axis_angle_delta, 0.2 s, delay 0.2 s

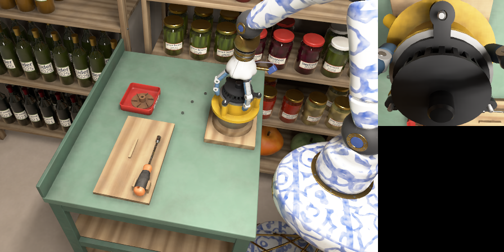R 364 -238 150, 1 0 -100, 49 87 0, 104, tips 0 -62 147, 52 30 146, -50 29 147. Base. Camera 386 595 879, 10 -67 -73, -98 -18 3

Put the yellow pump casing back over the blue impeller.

position: 0.0 0.0 0.0; gripper: 10.9; thumb: 0.0 -0.4 0.0; index: 0.3 0.2 0.0; middle: -0.2 0.2 0.0
base: 0.0 0.0 0.0
